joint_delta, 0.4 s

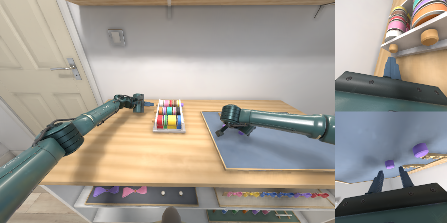R joints 92 48 -104 102 -136 100 116, 538 -356 822, 38 -66 -65, 87 50 0, 42. L joints 74 20 -72 34 -49 41 47, 755 124 827, 58 -71 -40, -57 -1 -82, 0. Torso joints 243. Base. Head 1 33. Camera 118 2 1190, 84 2 -55, 3 -100 0

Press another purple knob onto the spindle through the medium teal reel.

R482496494494487489512500 L500500500500500500500501 B500500500
